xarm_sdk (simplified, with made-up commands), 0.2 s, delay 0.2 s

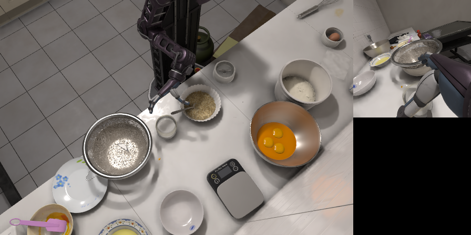R 322 -376 156, 76 -36 -54, -42 -91 0, 81, tips 12 -31 89, 18 110 90, 3 111 91, -11 111 88, -26 105 70. Camera 666 -632 1106, -30 25 -92, 64 77 0
arm.set_servo_cartesian([322.3, -376.3, 155.5, 179.6, -57.6, -24.6])
arm.set_gripper_position(850)
arm.move_thumb(12.4, -31.3, 89.1)
arm.move_index(17.7, 109.8, 89.7)
arm.move_middle(3.2, 111.0, 90.6)
arm.move_ring(-10.7, 111.1, 87.9)
arm.move_little(-25.8, 104.7, 70.4)

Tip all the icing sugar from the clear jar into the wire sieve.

arm.set_servo_cartesian([320.7, -383.6, 135.8, 179.6, -57.6, -24.6])
arm.move_thumb(12.5, -19.2, 98.1)
arm.move_index(17.7, 97.8, 98.7)
arm.move_middle(3.2, 99.0, 99.6)
arm.move_ring(-10.7, 98.1, 96.9)
arm.move_little(-23.8, 93.7, 81.4)
